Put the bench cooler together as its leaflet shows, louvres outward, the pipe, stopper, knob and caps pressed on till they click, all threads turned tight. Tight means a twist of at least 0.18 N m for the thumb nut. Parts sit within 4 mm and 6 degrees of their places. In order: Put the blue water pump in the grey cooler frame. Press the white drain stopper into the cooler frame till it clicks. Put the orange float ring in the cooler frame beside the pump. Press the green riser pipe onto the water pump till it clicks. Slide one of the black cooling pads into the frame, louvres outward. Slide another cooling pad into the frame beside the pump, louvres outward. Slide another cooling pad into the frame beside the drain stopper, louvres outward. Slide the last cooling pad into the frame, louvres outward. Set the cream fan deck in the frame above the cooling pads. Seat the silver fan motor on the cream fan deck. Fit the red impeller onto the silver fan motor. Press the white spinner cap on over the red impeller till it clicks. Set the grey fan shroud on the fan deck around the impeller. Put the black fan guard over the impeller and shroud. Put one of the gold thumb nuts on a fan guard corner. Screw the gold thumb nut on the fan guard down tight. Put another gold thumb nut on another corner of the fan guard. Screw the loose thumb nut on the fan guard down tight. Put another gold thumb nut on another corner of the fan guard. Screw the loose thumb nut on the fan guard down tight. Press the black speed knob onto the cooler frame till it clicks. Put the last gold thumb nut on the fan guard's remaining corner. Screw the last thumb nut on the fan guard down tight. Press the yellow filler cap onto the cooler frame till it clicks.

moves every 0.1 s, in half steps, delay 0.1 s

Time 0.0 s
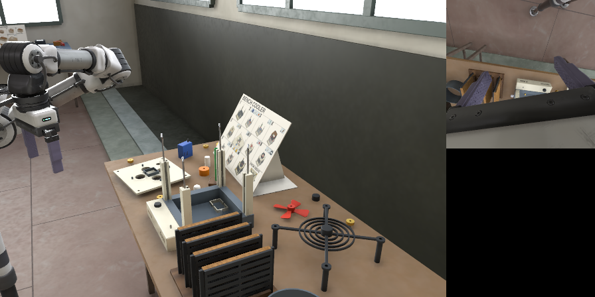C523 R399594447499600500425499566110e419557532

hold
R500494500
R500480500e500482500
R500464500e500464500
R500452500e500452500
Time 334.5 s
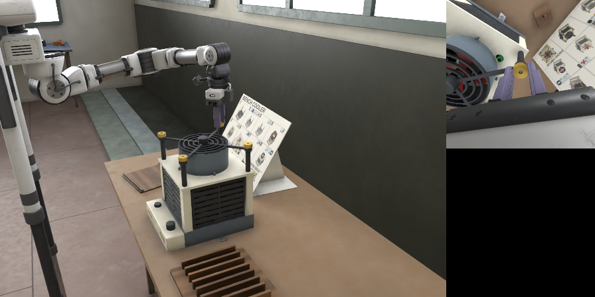C523 R494613556499600499547501588025e429569616

hold
hold
hold
R500500500500500500511
R500500500500504500500
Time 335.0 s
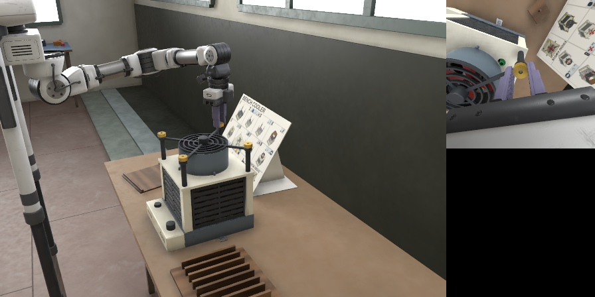C523 R494613556499600499553501585024e429569616

R500500500500500500500
R500500500500462500500
R500500500500418500500
R500500500500394500500
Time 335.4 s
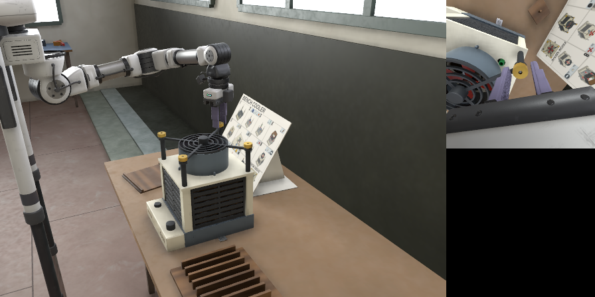C523 R494613556499600499538501592035e429568616

R500500500500388500500
R500500500500388500500e501498502
R500500500500388500500
R500500500500390500500
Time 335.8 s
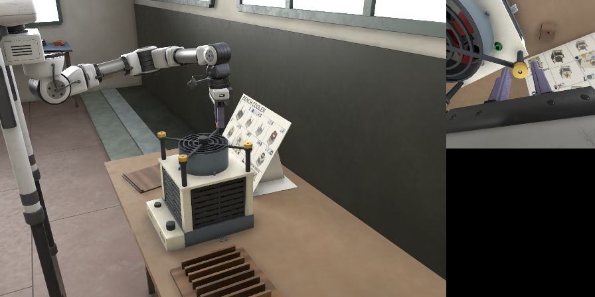C523 R494612556499600499462500592035e429567616

R500500500500390500500
R500500500500388500500
R500500500500388500500
R500500500500390500500
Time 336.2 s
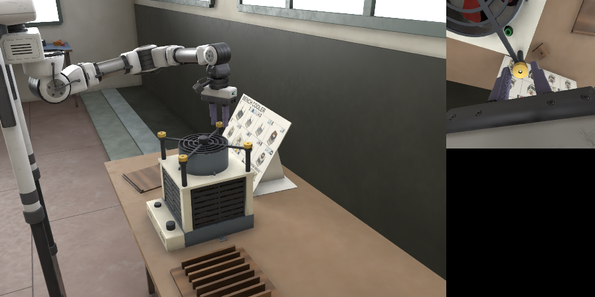C523 R494613556499600500407499538035e428565616

R500500500500390500500
R500500500499388498500
R500498500499388498500
R500498500500390500500e498496501
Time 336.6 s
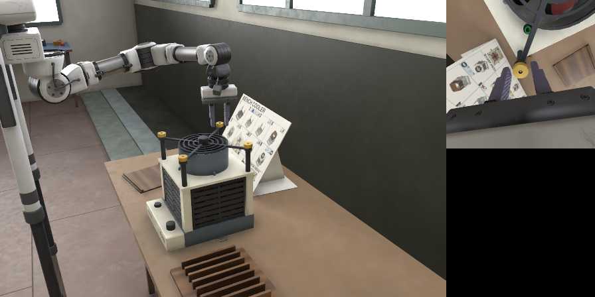C523 R494613556499600499408499461035e428563616

R500500500498396501479
R500502500500430500500
R501500502500472500500
R500500500500524500500
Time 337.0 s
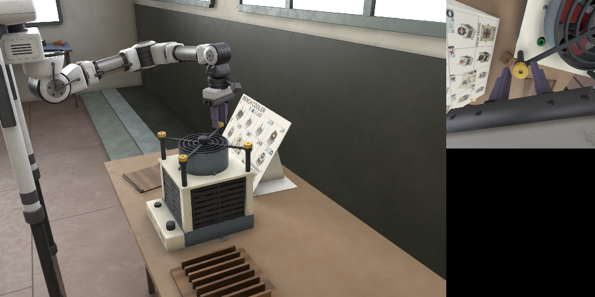C523 R494613556499600499446499416035e428562616

R500500500500564500500
R501500502500584500500
R501500502500584500500
R500500500500556500500
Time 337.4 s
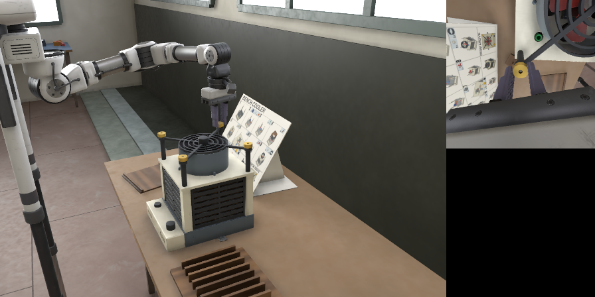C523 R494612556499600499416498445025e428563616

hold
hold
hold
R500500500500536500500
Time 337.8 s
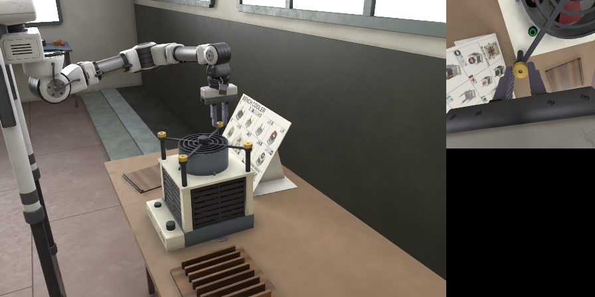C523 R494612556499600499408499460025e428564616

R500500500500570500500
R500500500500588500500
R500500500500582500500
R500500500500554500500
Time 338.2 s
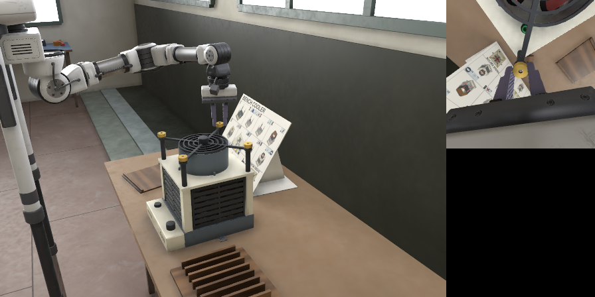C523 R494612556499600499400499504024e428565616

R500500500500524500500
hold
hold
R500500500500544500500
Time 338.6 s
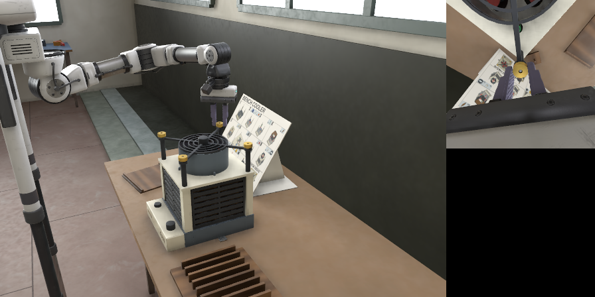C523 R494612556499600499402499520024e428565616

R500500500500588500500
R500500500500608500500
R500500500500608500500
R500500500500608500500
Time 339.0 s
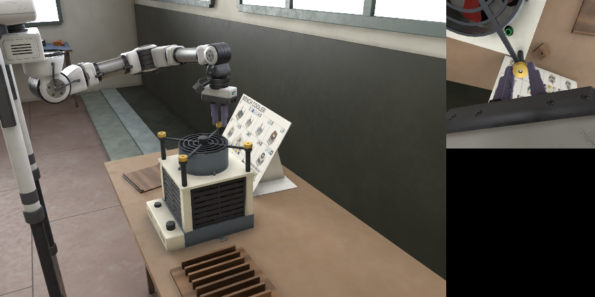C523 R495612556499600499429500570024e429566616

R497500500500610500500e503514500
R498500501500610500500
R498502501500608500500
R501500502502606499500
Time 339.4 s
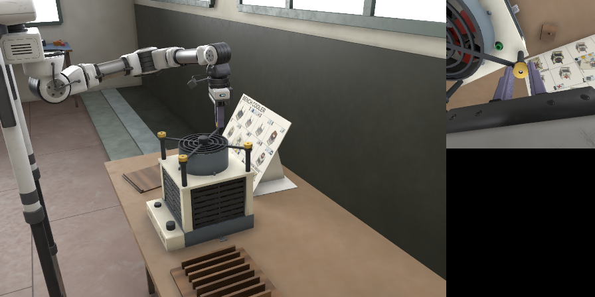C523 R494612556499600499497501600024e429568616

R500500500502602499500
R500500500500568500500
R500500500500528500500
hold
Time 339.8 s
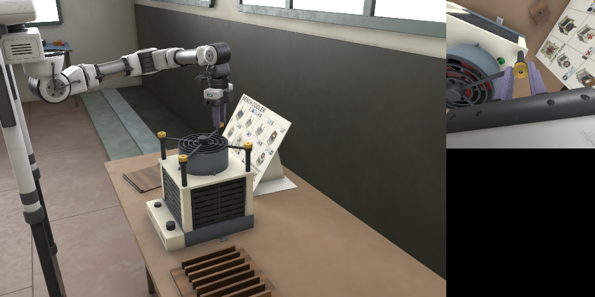C523 R494612556499600499551501586024e429569616

hold
R501500502500500500500
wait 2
R500500500500502500511
R500500500500506500500
R500500500500500500500
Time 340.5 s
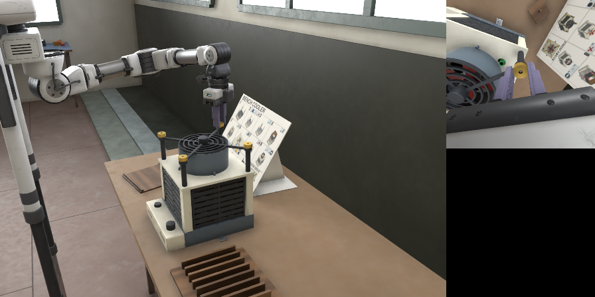C523 R494612556499600499553501585024e429569616

R500500500500462500500
R500500500500418500500
R500500500500394500500
R500500500500388500500
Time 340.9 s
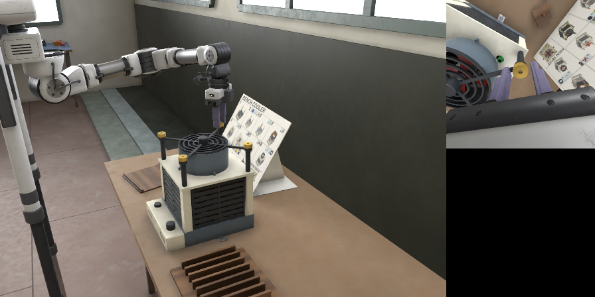C523 R494612556499600499520501598035e429568616

R500500500500388500500e500500500
R500502500500390500500
R500502500500390500500
R500500500500388500500
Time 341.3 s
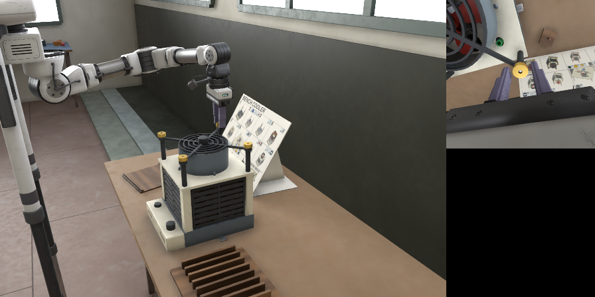C523 R494613556499600499445500583035e429567616

R500500500500388500500
R500500500500390500500
R500498500500390500500
R500498500500388500500
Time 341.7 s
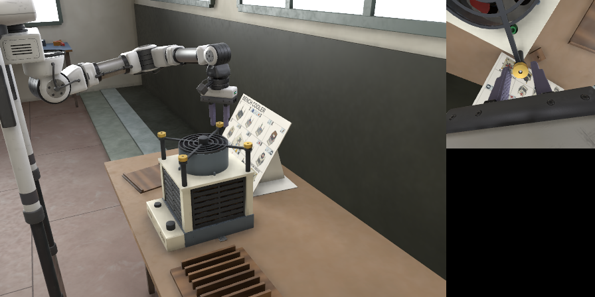C523 R494613556499600500402499519035e428565616

R500500500499388498500
R500500500499390498500
R500500500500390500500
R500500500498396501479e500496500
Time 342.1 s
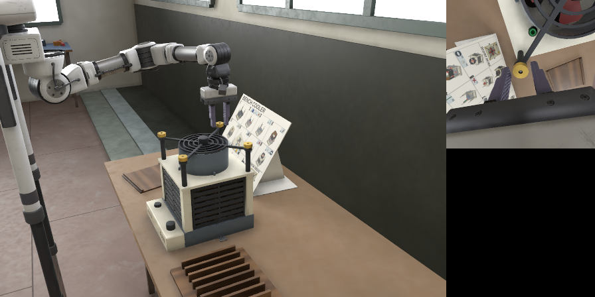C523 R494612556499600499417499444035e428562616

R500500500500428500500
R500500503500474500500
R500500500500540500500
R500500500500592500500
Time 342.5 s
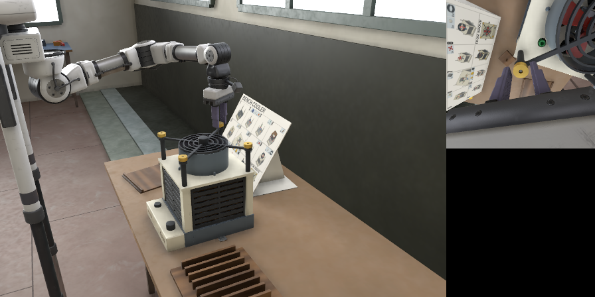C523 R494612556499600499444499417025e428562616

R500500500500618500500
R500500500500626500500
R500500500500626500500
R500500500500626500500
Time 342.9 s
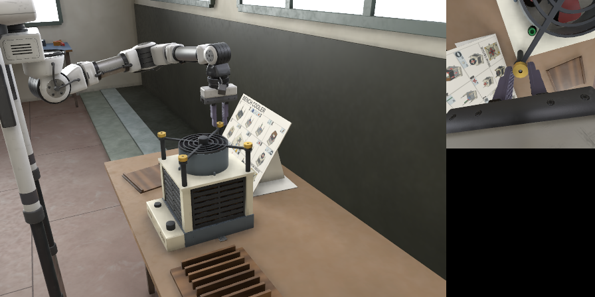C523 R494612556499600499401499485024e428564616

R500502500500626500500
R500502500500628500500
R500502500500626500500e503516500
R500500500500616500500
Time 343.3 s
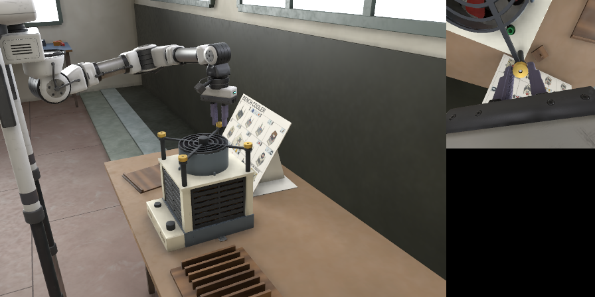C523 R495612556499600499425500566024e429566616

R497500500500578500500
hold
hold
hold
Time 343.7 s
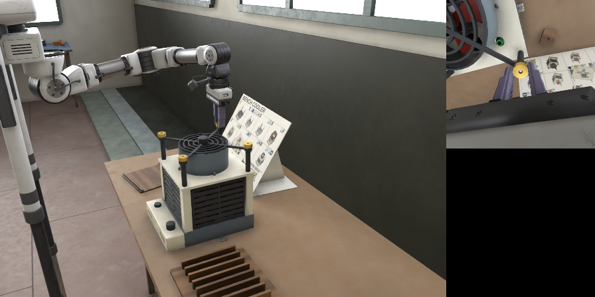C523 R494612556499600499461501592025e429567616

R500500500501536502500
R500500500500570500500
R500500500500588500500
R498500501500588500500
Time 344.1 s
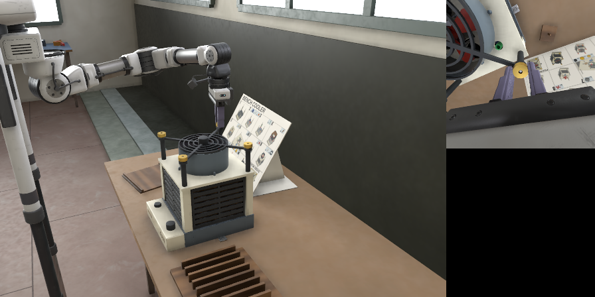C523 R494612556499600499491501600024e429568616

R498500501500590500500
R501500502500586500500
R501500502502556499500
R500500500502524499500
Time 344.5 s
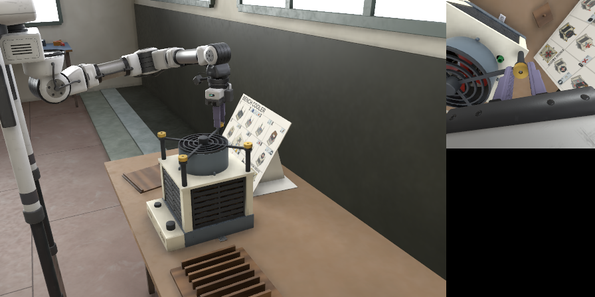C523 R494612556499600499548502588025e429568616

hold
hold
R500500500500500500500
R500500500500502500511
R500500500500504500500
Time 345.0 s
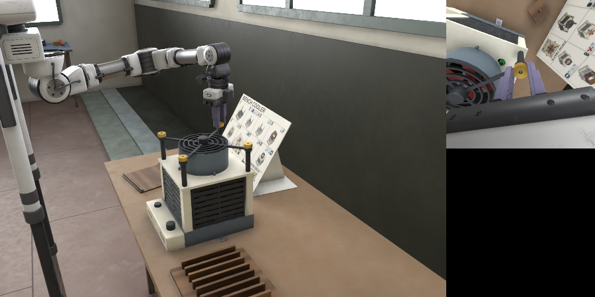C523 R494612556499600499553501585024e429568616

R500500500500498500500
R500500500500458500500
R500500500500412500500e500502500
R500500500500386500500
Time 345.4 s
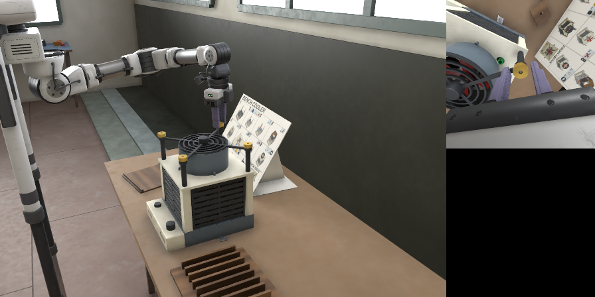C523 R494612556499600499527501596035e429568616

R500500500500382500500
R500500500500382500500
R500500500500380500500
R500500500500380500500
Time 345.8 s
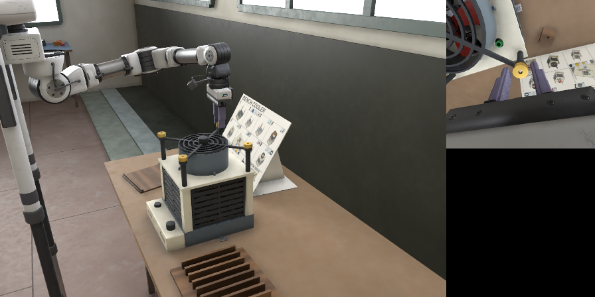C523 R494612556499600500446500584035e429567616

R501500502500380500500
R500500500499380498500
R500500500499380498500
R500500500500382500500
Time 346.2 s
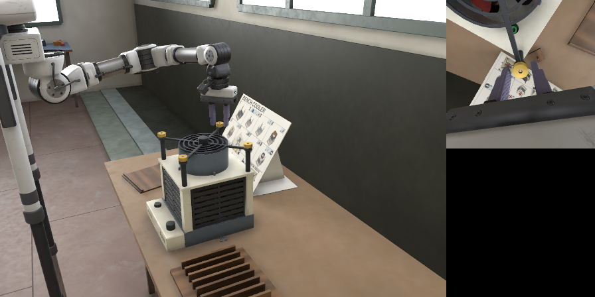C523 R494612556499600499401500515035e428565616

R500500500498382501500e500496500
R500500500500380500500
R500500500500380500500
R500500500500380500500
